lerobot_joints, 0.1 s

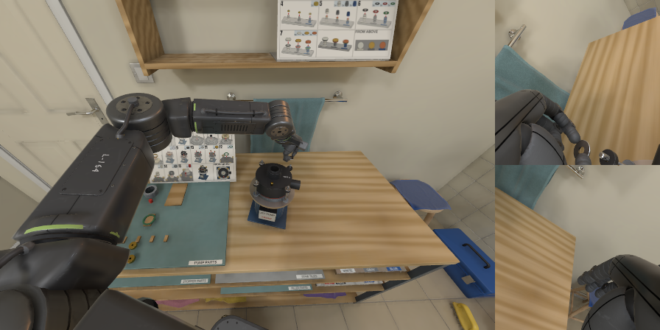R joints 26 107 -4 120 98 -69 29, 419 -386 382, 0 0 -100, 100 0 0, 81, tips 13 -10 103, 18 89 104, 3 90 105, -11 90 102, -24 88 86. L joints 103 26 -102 91 74 -57 49, 595 19 250, 0 0 -100, -91 41 0, 6, tips 15 -25 91, 15 -51 91, 6 -37 55, -9 -36 48, -18 -35 43. Torso joints 716. Base. Head 18 42. Camera 133 23 613, 71 23 -67, 31 -95 0
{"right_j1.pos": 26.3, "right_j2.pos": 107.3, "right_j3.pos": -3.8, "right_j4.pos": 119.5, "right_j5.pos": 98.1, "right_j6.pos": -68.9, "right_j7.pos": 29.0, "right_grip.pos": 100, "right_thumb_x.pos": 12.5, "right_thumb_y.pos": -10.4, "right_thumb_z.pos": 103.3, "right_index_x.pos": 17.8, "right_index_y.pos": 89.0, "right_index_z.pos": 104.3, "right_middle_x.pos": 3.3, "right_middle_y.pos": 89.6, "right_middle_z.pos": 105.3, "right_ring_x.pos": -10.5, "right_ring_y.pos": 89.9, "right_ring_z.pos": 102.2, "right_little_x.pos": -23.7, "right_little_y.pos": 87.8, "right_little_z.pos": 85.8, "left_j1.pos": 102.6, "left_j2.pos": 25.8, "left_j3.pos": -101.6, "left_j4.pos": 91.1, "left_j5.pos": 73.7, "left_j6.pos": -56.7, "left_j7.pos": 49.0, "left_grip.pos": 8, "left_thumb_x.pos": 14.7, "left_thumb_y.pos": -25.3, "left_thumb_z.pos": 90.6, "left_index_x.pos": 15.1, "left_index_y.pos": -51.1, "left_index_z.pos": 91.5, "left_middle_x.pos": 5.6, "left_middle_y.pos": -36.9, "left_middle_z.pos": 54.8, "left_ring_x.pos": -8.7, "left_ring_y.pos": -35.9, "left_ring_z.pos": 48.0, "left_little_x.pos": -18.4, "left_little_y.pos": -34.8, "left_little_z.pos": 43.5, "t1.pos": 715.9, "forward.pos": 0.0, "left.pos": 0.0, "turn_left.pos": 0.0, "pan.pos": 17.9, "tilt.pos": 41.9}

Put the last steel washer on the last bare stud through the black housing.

{"right_j1.pos": 26.4, "right_j2.pos": 107.2, "right_j3.pos": -3.9, "right_j4.pos": 119.6, "right_j5.pos": 98.1, "right_j6.pos": -68.9, "right_j7.pos": 29.0, "right_grip.pos": 100, "right_thumb_x.pos": 12.5, "right_thumb_y.pos": -10.3, "right_thumb_z.pos": 103.3, "right_index_x.pos": 17.8, "right_index_y.pos": 89.0, "right_index_z.pos": 104.3, "right_middle_x.pos": 3.3, "right_middle_y.pos": 89.6, "right_middle_z.pos": 105.3, "right_ring_x.pos": -10.6, "right_ring_y.pos": 89.9, "right_ring_z.pos": 102.2, "right_little_x.pos": -23.7, "right_little_y.pos": 87.8, "right_little_z.pos": 85.8, "left_j1.pos": 101.8, "left_j2.pos": 25.3, "left_j3.pos": -101.7, "left_j4.pos": 91.2, "left_j5.pos": 72.8, "left_j6.pos": -55.9, "left_j7.pos": 49.5, "left_grip.pos": 0, "left_thumb_x.pos": 14.8, "left_thumb_y.pos": -29.4, "left_thumb_z.pos": 89.1, "left_index_x.pos": 15.8, "left_index_y.pos": -47.2, "left_index_z.pos": 89.7, "left_middle_x.pos": 5.6, "left_middle_y.pos": -36.9, "left_middle_z.pos": 54.7, "left_ring_x.pos": -8.7, "left_ring_y.pos": -36.0, "left_ring_z.pos": 47.9, "left_little_x.pos": -18.1, "left_little_y.pos": -34.8, "left_little_z.pos": 43.3, "t1.pos": 716.1, "forward.pos": 0.0, "left.pos": 0.0, "turn_left.pos": 0.0, "pan.pos": 17.9, "tilt.pos": 41.9}
